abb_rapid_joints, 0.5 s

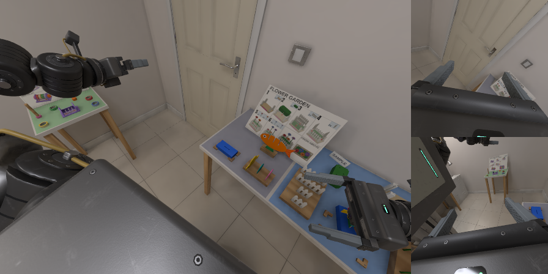R joints 36 44 -23 134 -60 27 -107, 344 -95 399, -22 95 -20, 97 22 -4, 110. L joints 38 128 -53 144 0 -33 -45, 416 530 514, 94 18 -29, 27 -91 33, 110. Torso joints 809. Camera 117 42 742, 56 36 -75, 54 -84 0
T_ROB_R: MoveAbsJ [36.4,44.0,-23.3,133.7,-59.7,27.4,-107.2], vmax, fine, tool0;
T_ROB_R: g_MoveTo 110.0;
T_ROB_L: MoveAbsJ [37.8,128.0,-53.2,143.7,0.4,-32.7,-45.1], vmax, fine, tool0;
T_ROB_L: g_MoveTo 110.0;
Set_torso [808.8];

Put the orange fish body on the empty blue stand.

T_ROB_R: MoveAbsJ [36.4,44.1,-23.3,133.7,-59.6,27.5,-107.2], vmax, fine, tool0;
T_ROB_L: MoveAbsJ [37.7,128.0,-53.0,143.8,0.4,-32.8,-45.0], vmax, fine, tool0;
